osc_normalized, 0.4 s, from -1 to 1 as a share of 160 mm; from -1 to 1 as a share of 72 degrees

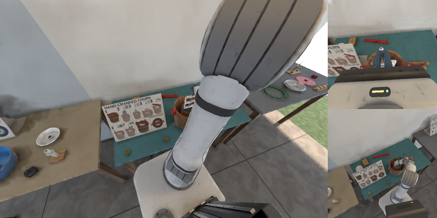R 401 -289 1112, 81 -9 -58, -11 -99 0, 9. Base. Camera -7 117 1564, 57 -27 -77, -43 -90 0

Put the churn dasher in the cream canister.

[0.005, -0.014, -0.053, -0.004, -0.006, 0.000, 0.99, 0.000, 0.000, 0.000]
